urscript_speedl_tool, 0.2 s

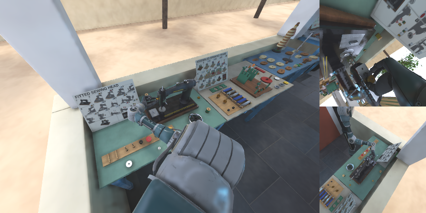R -25 610 565, 89 0 45, -40 43 81, 17, tips 13 29 124, 25 59 126, 6 62 125, -10 41 58, -22 41 52. Base. Head -57 50. Camera 797, 0 77 64, 100 0 0

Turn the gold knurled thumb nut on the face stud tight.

speedl(in_tool([-0.001, 0.000, 0.003, 0.01, -0.01, 2.01]), a=5)
rq_move(250)
set_thumb([0.006, 0.001, 0.002])
set_index([0.000, 0.000, 0.000])
set_middle([0.000, 0.000, 0.000])
set_ring([0.000, 0.000, 0.000])
set_little([-0.002, 0.005, -0.004])
set_base([0.000, 0.000, 0.00])
set_head([0.00, 0.00])
